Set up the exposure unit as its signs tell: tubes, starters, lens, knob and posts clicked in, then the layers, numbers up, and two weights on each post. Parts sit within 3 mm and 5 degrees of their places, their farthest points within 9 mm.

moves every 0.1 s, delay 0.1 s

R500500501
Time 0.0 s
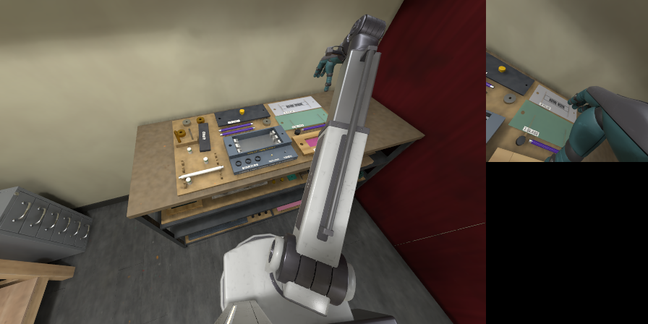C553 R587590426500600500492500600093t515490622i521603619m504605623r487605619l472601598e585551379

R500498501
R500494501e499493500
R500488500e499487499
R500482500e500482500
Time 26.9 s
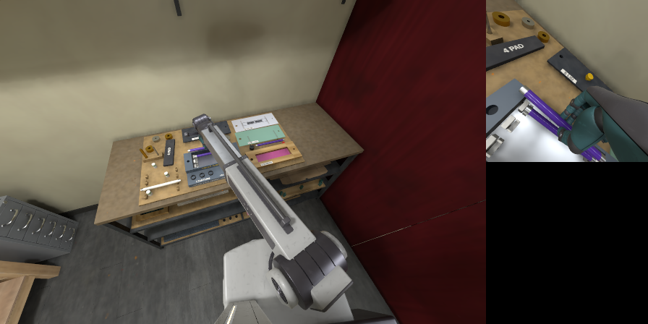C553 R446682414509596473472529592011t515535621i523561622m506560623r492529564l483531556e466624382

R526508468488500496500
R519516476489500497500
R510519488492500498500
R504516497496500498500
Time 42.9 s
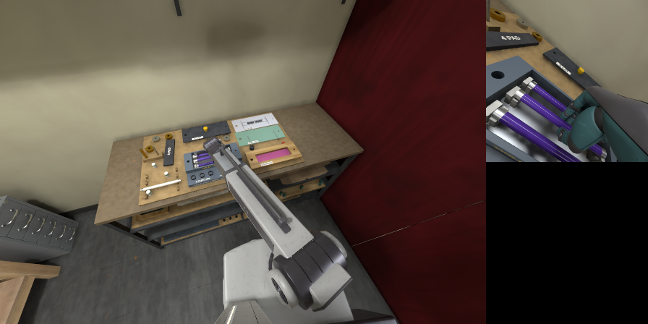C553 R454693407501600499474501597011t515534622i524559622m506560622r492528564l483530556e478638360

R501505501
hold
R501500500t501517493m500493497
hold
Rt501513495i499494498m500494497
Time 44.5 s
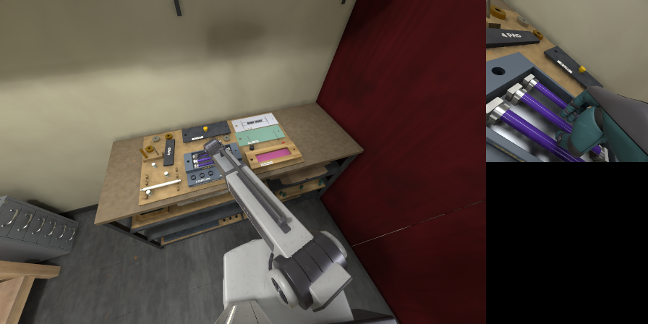C553 R454695407501600499474501597024t515528622i524567623m506567622r492529569l483531561e478640360

R501489501r499502505
R501489500500498500500r500501502
R502492499500496501500l501501502
hold
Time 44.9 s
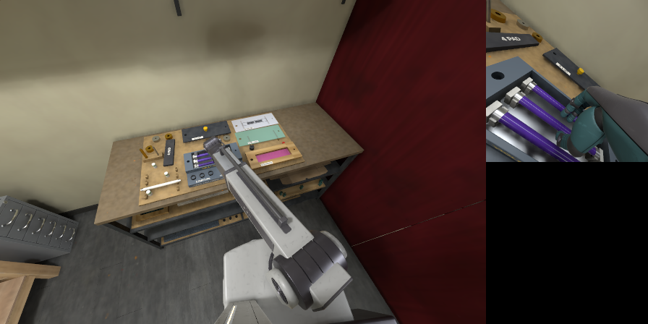C553 R454691407501600499473501596024t515528622i524567623m506567622r491531577l482531568e478637360

Rl500501502
hold
hold
Rt500504500i500496500m500498500
Rt500505500i500494499m500496500
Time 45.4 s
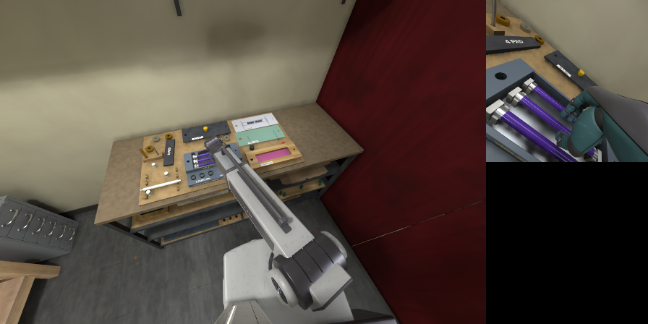C553 R455690406500600500471501596024t515528622i524567623m506567622r491531578l482532570e479636360

Ri500494499
Rt500505500i500495499m500496500
Rt500504500i500498500m500496500
Rt500504500m500496500
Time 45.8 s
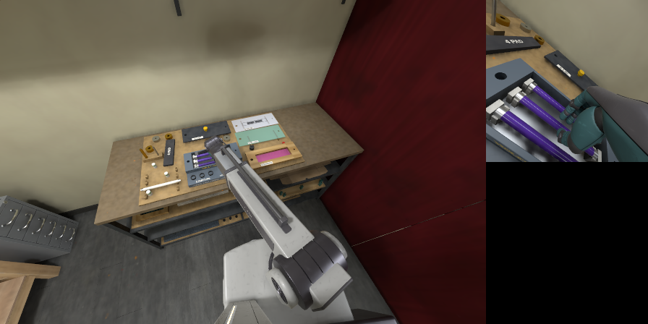C553 R455690406500600500471501596013t515533622i524560622m506562622r491531578l482532570e479636360

Rt500504500i500499500m500496500
Rt500504500i500497499m500496500
Rt501505498i499497499m500498499
Rt503519491i498490497m500491496r500499497l501500498
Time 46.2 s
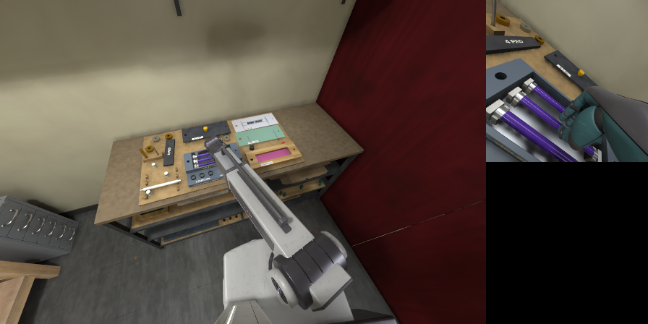C553 R455690406500600500471501596006t515537622i524559622m506558622r491531578l482532570e479636360

Rt500501500i500502500m500499500r500501500l501500501
Rt499496502r500501500
Ri501504501r500500501
Ri500503501m500501501
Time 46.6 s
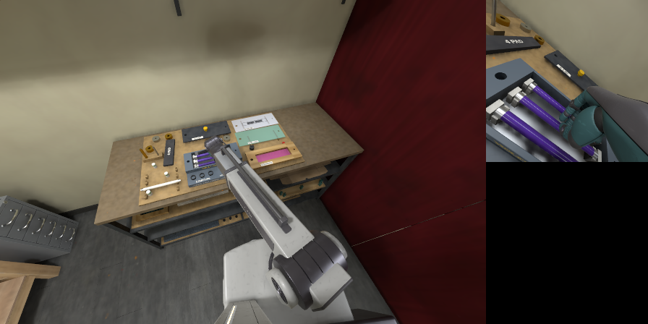C553 R455690406500600500471501596000t515543620i523557621m506555622r491532578l482532570e479636360

hold
Ri500500501
Ri500499500
Ri500498500
Ri500497499
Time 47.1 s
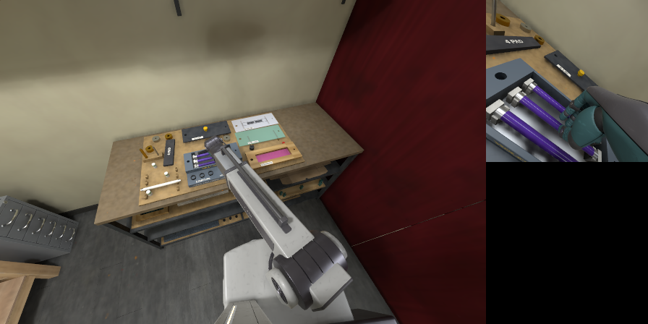C553 R455690406500600500471501596004t515539622i524560622m506556623r491531579l482532571e479636360

Rt502512496i499495499m500494498r500500498l500500499
R501502501499500500500t503524489i498489497m499488494r500499496l501499497
R501505500t500499501i500502501m500501501r500500499l500501500
R501508500499500500500t499493502i501501500m500504501
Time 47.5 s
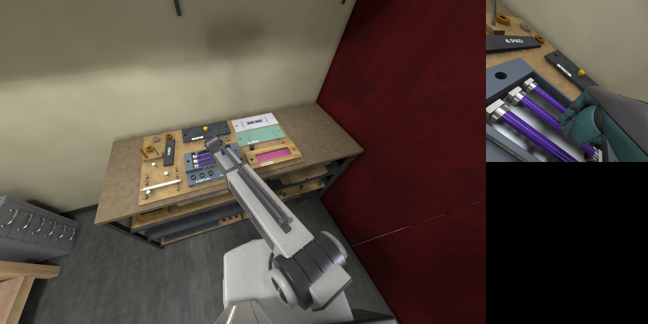C553 R455691406500600499471501596000t516547619i523555621m506552621r492531577l482531569e479636360

R500510501l500501502
R500515501m501505502
R501518500m501507504
R501518498t501507498i499504501m501505504r500500499l501500500
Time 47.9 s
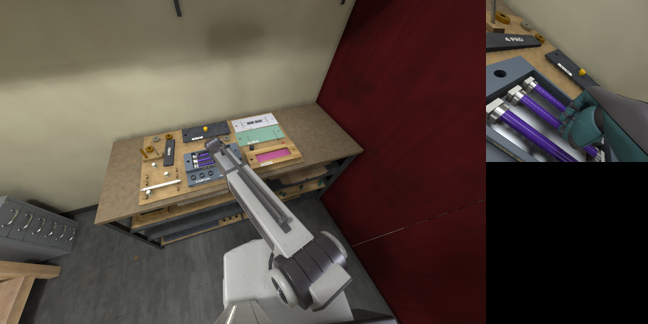C553 R454693407500600500471500596000t515539622i524556621m506550618r491531578l482532570e478638361

R502518498r500499497l501500499
Rl501500498
Ri500501500r500499497
Rl501500499
R501512498t500505498i500501500m500506505
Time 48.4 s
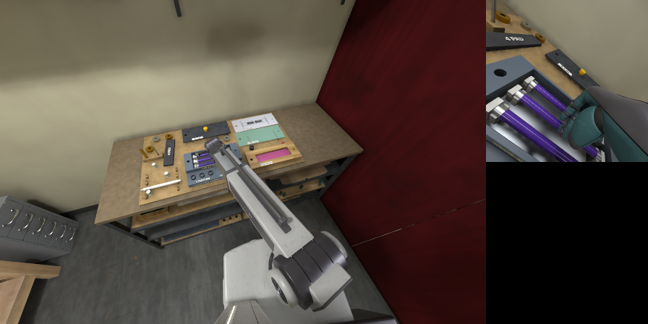C553 R454693408501600500471500596000t515540621i523560622m506550617r492531576l482532568e478639362

R501504498t500497500i500505501m501512506r499500500l500500501
R500493498t500487501i501509501m501518506r500501502l500501502
R498480498t500484501i501510501m501520505
R487477494l500501502
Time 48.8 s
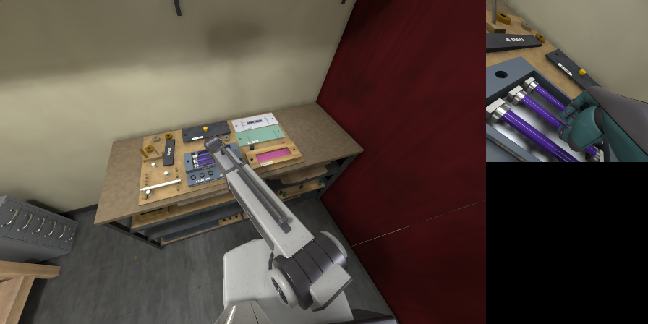C553 R454691406501600498471502596009t515537621i523564623m506558621r491531576l482532568e478637361

R470485486r500500501
R457495481
R453499480
R452501480
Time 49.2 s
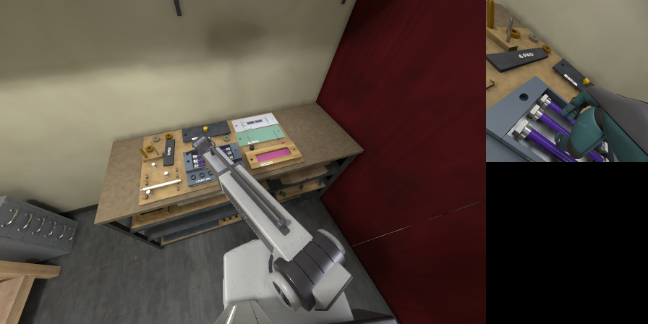C553 R440685400501600498471502596032t515525622i524571623m507571623r492531578l482533570e469631356

R452501480l501500501
R452501479
R452501479
R452501480
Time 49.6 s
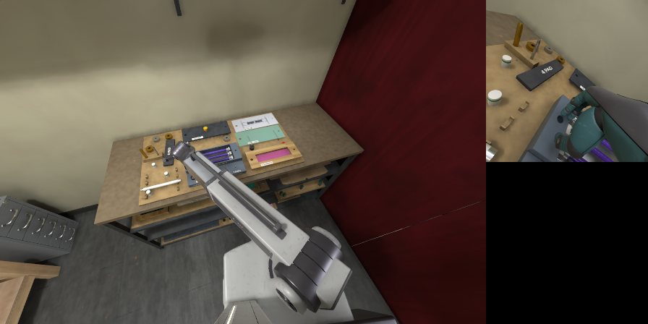C553 R419686391501600498471502596032t515524622i524571623m507571623r492531578l482533570e450632349

R453501480
R453502480
R454503480
R463506484
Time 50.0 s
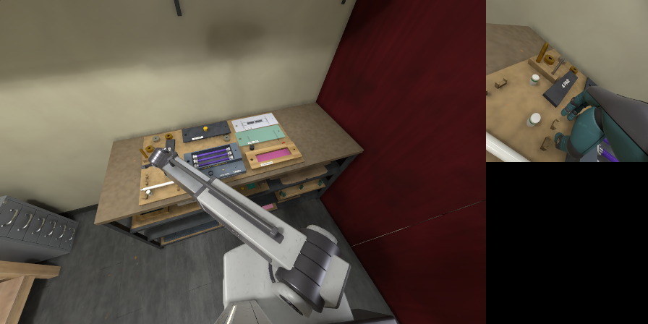C553 R398686382501600498471502596032t515524622i524571623m507571623r492531579l482532571e432632343

R478512491
R491513497
R498507499
hold
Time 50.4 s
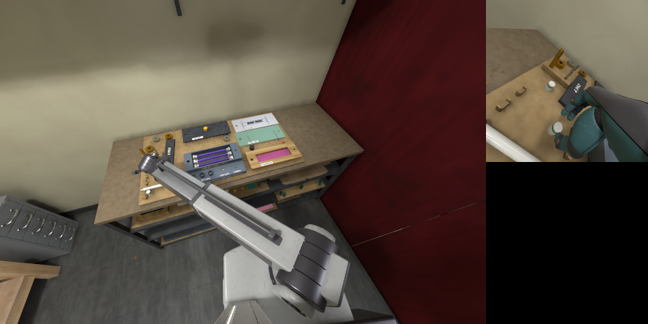C553 R389691378501600498471502596032t515524622i524571623m507571623r492531579l482532571e421636339

R502500501
hold
hold
R501506502500501500500
